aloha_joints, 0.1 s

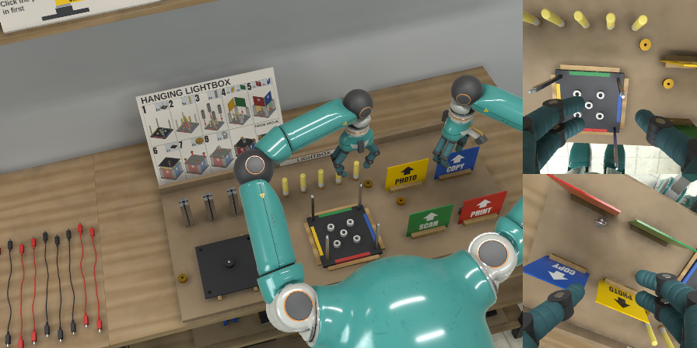R joints 133 93 -74 112 -63 105 114, 430 -290 237, 1 0 -100, -48 87 0, 49, tips 0 -34 146, 12 33 146, -12 33 146. L joints 144 39 -83 83 -62 94 -13, 471 -37 226, 0 0 -100, 1 -100 0, 49, tips 0 34 145, 12 -33 146, -12 -33 146. Torso joints 361. Base. Camera -558 350 1549, 63 -8 -77, -22 -97 -8
[2.520, 0.677, -1.442, 1.453, -1.085, 1.648, -0.231, 0.39, 0.000, 0.034, 0.145, 0.012, -0.033, 0.146, -0.012, -0.033, 0.146, 2.320, 1.616, -1.284, 1.947, -1.104, 1.836, 1.984, 0.39, 0.000, -0.034, 0.146, 0.012, 0.033, 0.146, -0.012, 0.033, 0.146, 0.361, 0.000, 0.000, 0.000]

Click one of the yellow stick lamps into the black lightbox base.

[2.505, 0.684, -1.466, 1.438, -1.096, 1.631, -0.161, 0.32, 0.000, 0.029, 0.145, 0.012, -0.028, 0.146, -0.012, -0.028, 0.146, 2.319, 1.615, -1.284, 1.946, -1.104, 1.835, 1.985, 0.40, 0.000, -0.034, 0.146, 0.012, 0.033, 0.147, -0.012, 0.033, 0.147, 0.361, 0.000, 0.000, 0.000]
